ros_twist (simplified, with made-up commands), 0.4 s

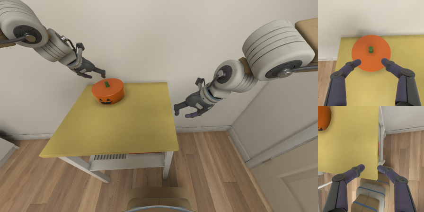R 405 -97 132, 27 33 -90, 2 -94 -33, 30, tips 0 -23 146, 0 23 146. L 605 315 188, 62 3 -79, 6 -100 0, 49, tips 0 33 146, 0 -32 147. Base. Head 0 46. Camera 117 1 480, 69 0 -72, 0 -100 0

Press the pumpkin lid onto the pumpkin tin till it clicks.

right_twist: {linear: {x: 0.000, y: 0.000, z: 0.000}, angular: {x: 0.00, y: 0.00, z: 0.00}}
right_gripper: {position: 0.030}
right_thumb: {thumb_x: 0.000, thumb_y: 0.000, thumb_z: 0.000}
right_index: {index_x: 0.000, index_y: 0.000, index_z: 0.000}
left_twist: {linear: {x: -0.018, y: 0.000, z: 0.019}, angular: {x: 0.00, y: 0.00, z: 0.00}}
left_gripper: {position: 0.050}
left_thumb: {thumb_x: 0.000, thumb_y: 0.000, thumb_z: 0.000}
left_index: {index_x: 0.000, index_y: 0.000, index_z: 0.000}
cmd_vel: {linear: {x: 0.000, y: 0.000}, angular: {z: 0.000}}
head: {pan: 0.00, tilt: 0.00}
